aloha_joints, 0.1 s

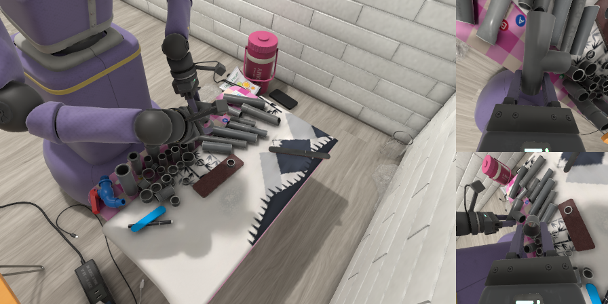R joints 48 19 -48 82 78 -60 148, 398 52 442, -5 79 -62, 84 -30 -46, 26. L joints 6 42 -44 115 0 -64 -91, 272 160 345, 32 2 -95, 50 -85 15, 33. Torso joints 13. Camera 705 -286 928, -35 50 -79, 78 62 5
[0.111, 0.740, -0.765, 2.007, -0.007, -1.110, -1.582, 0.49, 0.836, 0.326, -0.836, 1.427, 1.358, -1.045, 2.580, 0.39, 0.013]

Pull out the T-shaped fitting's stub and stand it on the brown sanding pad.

[0.140, 0.664, -0.798, 1.829, -0.056, -1.026, -1.582, 0.00, 0.886, 0.318, -0.898, 1.455, 1.175, -1.050, 2.750, 0.00, 0.013]
